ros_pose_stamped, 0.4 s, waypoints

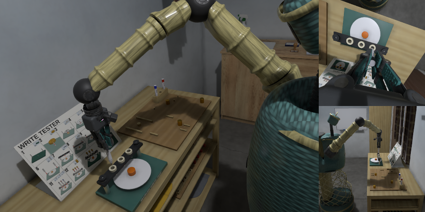R 695 189 247, 0 0 -100, -1 100 0, 12. Base. Camera 105 595 794, 51 -68 -53, -84 -52 -13
pose: {position: {x: 0.6951, y: 0.1885, z: 0.2467}, orientation: {x: 0.005, y: -1.000, z: 0.000, w: 0.000}}
gripper: {position: 0.0117}
base: {forward: 0.0000, left: 0.0000, turn_left: 0.000}

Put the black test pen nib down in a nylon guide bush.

pose: {position: {x: 0.6947, y: 0.1930, z: 0.2407}, orientation: {x: 0.006, y: -1.000, z: -0.003, w: -0.002}}
gripper: {position: 0.0002}
base: {forward: 0.0001, left: 0.0001, turn_left: 0.001}
